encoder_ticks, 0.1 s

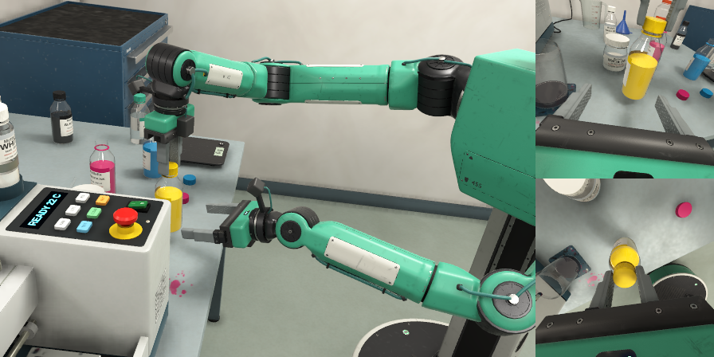R joints 69 58 -52 81 -105 107 81, 632 -502 186, -1 0 -100, -90 -43 1, 33. L joints 53 -17 -72 60 -153 19 18, 614 -409 97, 44 -86 -25, -89 -45 1, 96. Torso joints 543. Camera 1129 266 650, -64 -62 -46, -73 67 11
2832,2712,1453,2969,856,3270,2974,33,2648,1853,1234,2725,307,2266,2258,96,543

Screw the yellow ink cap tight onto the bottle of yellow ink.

2863,2710,1397,3016,890,3255,2868,23,2644,1840,1239,2706,297,2261,2259,96,543
